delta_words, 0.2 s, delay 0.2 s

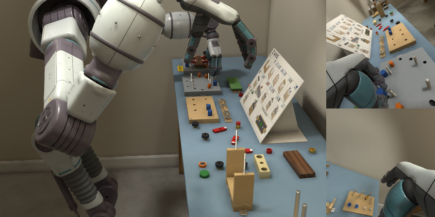R 120 344 1015, 1 100 1, 97 -1 -24, 119, tips 21 -14 152, 30 130 154, 6 130 155. L 236 822 2206, -2 100 0, -28 0 96, 11, tips 22 -41 153, 34 -72 155, 9 -72 155. Base. Camera 1696, -1 42 91, 100 3 0

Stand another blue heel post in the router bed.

R right 0t500500500i500500500m500500500 L down 11 tipaway 0 close 11t501494499i499504499m500502499 B500500500
